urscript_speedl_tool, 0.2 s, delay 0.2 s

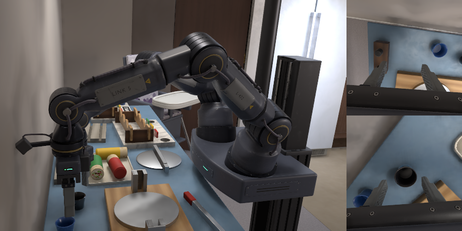R -263 519 919, 0 100 0, 45 0 89, 69. L -210 418 675, 0 100 0, -31 0 95, 69. Base. Camera 590, 2 29 96, 100 -6 0

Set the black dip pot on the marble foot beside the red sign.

speedl(in_tool([0.000, 0.003, 0.002, -0.03, 0.00, 0.01]), a=5) # right
rq_move(95) # right
speedl(in_tool([0.000, 0.000, 0.000, 0.00, 0.00, 0.00]), a=5) # left
rq_move(95) # left
set_base([0.000, 0.000, 0.00])
